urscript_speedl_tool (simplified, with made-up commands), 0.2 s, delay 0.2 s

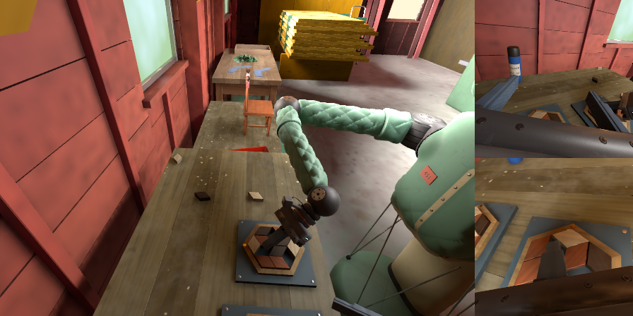R 104 602 393, -73 62 -28, -36 0 93, 0. L 155 418 112, -87 11 49, 50 12 86, 110. Base. Camera 657, 2 59 81, 100 -3 0

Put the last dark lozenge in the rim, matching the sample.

right: speedl(in_tool([-0.010, 0.000, 0.000, -0.50, 0.02, 0.40]), a=5)
right: rq_move(255)
left: speedl(in_tool([0.000, 0.000, 0.000, 0.00, 0.00, 0.00]), a=5)
left: rq_move(0)
set_base([0.000, 0.000, 0.00])
